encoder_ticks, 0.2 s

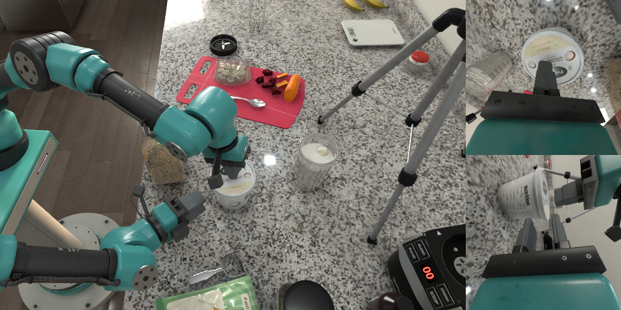R joints 4 42 93 109 45 -60, 739 -107 110, 71 70 -11, 8 7 99, 30. L joints -25 62 47 -22 66 105, 821 -30 139, 25 -8 -97, -93 25 -26, 0. Camera 841 -437 782, -3 57 -82, 100 6 0
2091,2524,3111,3291,2555,1369,30,1758,2751,2579,1803,2801,3248,0

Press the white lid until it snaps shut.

2090,2524,3111,3291,2555,1369,30,1762,2750,2602,1800,2777,3253,0
